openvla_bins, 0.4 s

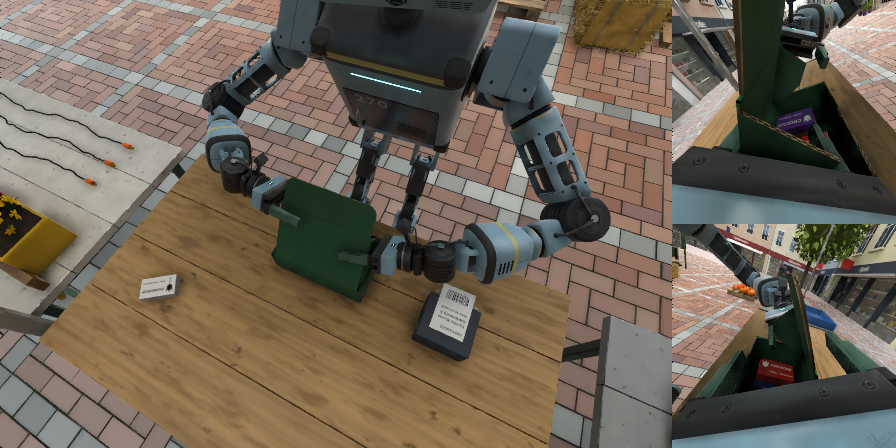R -71 -34 763, 88 43 -19, -38 42 -82, 110. L 32 58 762, -92 -11 38, 40 -36 84, 70. Base. Camera 828, -6 -49 -87

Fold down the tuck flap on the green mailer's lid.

124 97 81 182 101 167 255 128 128 128 128 128 128 151 128 128 128
